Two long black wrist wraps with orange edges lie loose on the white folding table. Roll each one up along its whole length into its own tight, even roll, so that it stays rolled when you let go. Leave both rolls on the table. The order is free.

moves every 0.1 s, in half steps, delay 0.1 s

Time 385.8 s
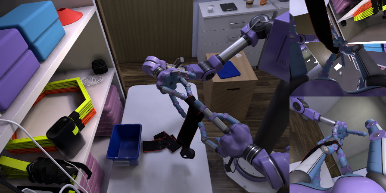C544 R524645401554509417417490445000t500489682i616500677m500507682r385500677 L537652372445514583424533444021t500520679i646500658m500480679r354500658

R500498500511502483500
R500498500509502487500
R500500500507502491500
R500500500506502494500
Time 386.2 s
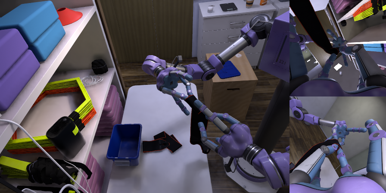C544 R524644401554510417416504446000t500489682i616500677m500507682r385500677 L537652372445514583424533444021t500520679i646500658m500480679r354500658

R500500500502500496500
hold
hold
hold
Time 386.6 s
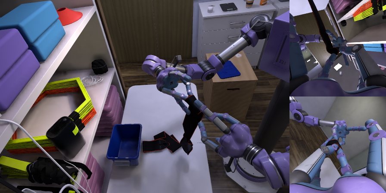C544 R524644401554510417416509447000t500489682i616500677m500507682r385500677 L537652372445514583424533444021t500520679i646500658m500480679r354500658

hold
hold
hold
hold
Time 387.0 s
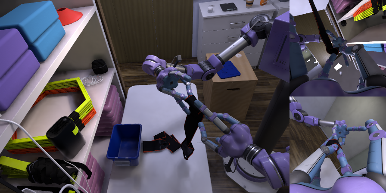C544 R524644401554510417416509446000t500489682i616500677m500507682r385500677 L537652372445514583424533444021t500520679i646500658m500480679r354500658

hold
hold
hold
hold
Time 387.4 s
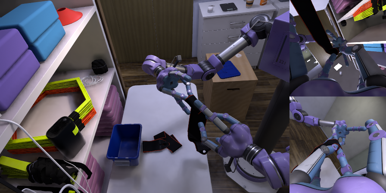C544 R524644401554510417416509446000t500489682i616500677m500507682r385500677 L537652372445514583424533444021t500520679i646500658m500480679r354500658

hold
hold
hold
hold
